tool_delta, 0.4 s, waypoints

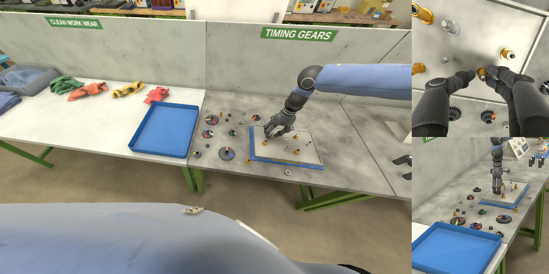R 395 652 485, -2 100 -2, -100 -2 0, 23, tips 0 -22 176, 15 22 178, -15 23 178. Base. Camera 706, 0 81 58, 100 1 0

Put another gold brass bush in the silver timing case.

R500501495500500500507t500496500i500503500m500503500 B500500501
